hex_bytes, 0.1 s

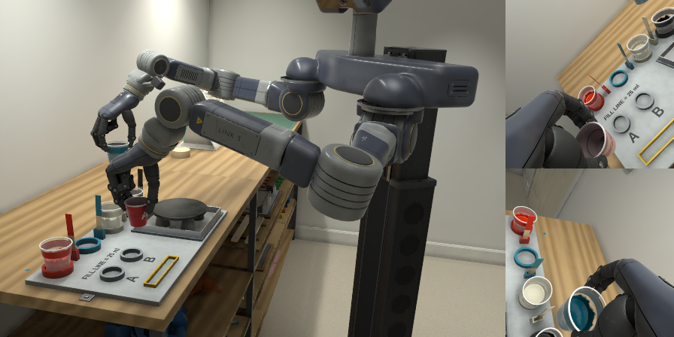R -348 316 1214, 0 100 0, -83 0 -55, 51, tips 14 12 124, 23 77 126, 6 78 125, -10 43 56, -22 42 51. L -212 341 856, 0 100 1, 90 1 -43, 36, tips 16 -19 124, 24 -70 125, 6 -70 125, -10 -42 56, -22 -42 51. Base. Camera 538, 1 29 96, 100 -4 0

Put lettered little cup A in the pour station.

7F67F67FF800800800A0B80080080080080080080080080080080080080080080080E7FC7FB800800800C83800800800800800800800800800800800800800800800800800800
